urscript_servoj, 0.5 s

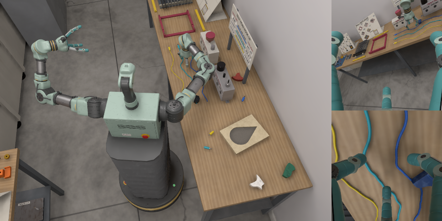R joints 81 33 -78 69 -142 108 -61, 645 -265 69, 16 -6 -99, -46 -89 -2, 75, tips 0 -45 147, 40 23 146, -40 23 147. L joints 49 72 2 98 -81 93 -149, 446 364 435, 51 -82 -25, -86 -51 -7, 142, tips 0 82 147, 71 -41 147, -71 -41 147. Torso joints 387. Base. Camera -710 -293 1575, 52 9 -85, 8 -100 -5
servoj([1.4193, 0.5704, -1.3610, 1.2130, -2.4801, 1.8787, -1.0725]) # right
rq_move(120) # right
set_thumb([0.000, -0.045, 0.147]) # right
set_index([0.040, 0.023, 0.146]) # right
set_middle([-0.040, 0.023, 0.147]) # right
servoj([0.8531, 1.2527, 0.0293, 1.7126, -1.4115, 1.6223, -2.5960]) # left
rq_move(0) # left
set_thumb([0.000, 0.082, 0.147]) # left
set_index([0.071, -0.041, 0.147]) # left
set_middle([-0.071, -0.041, 0.147]) # left
set_torso([0.387])
set_base([0.000, 0.000, 0.0000])

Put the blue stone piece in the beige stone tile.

servoj([1.4243, 0.7179, -1.3835, 1.2497, -2.4224, 1.9269, -1.1226]) # right
rq_move(144) # right
set_thumb([0.000, -0.038, 0.146]) # right
set_index([0.032, 0.019, 0.146]) # right
set_middle([-0.032, 0.019, 0.146]) # right
servoj([0.8539, 1.2523, 0.0292, 1.7140, -1.4118, 1.6219, -2.5945]) # left
set_base([0.000, 0.000, 0.0001])
